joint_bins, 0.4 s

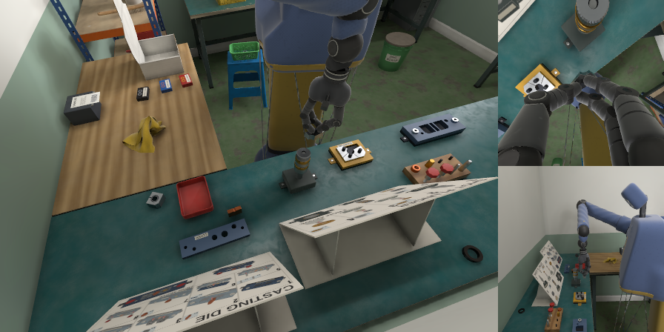R joints 113 19 -109 138 -70 8 -40, 464 -33 157, -2 -6 -100, -41 -91 7, 0, tips 0 -10 176, 15 14 178, -15 1 174. Torso joints 696. Base. Camera 1044 -218 721, -60 -5 -80, -1 100 -5

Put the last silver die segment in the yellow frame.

122 89 137 110 132 130 150 0 128 128 128 128 128 128 128 128 128 127 128 128 128
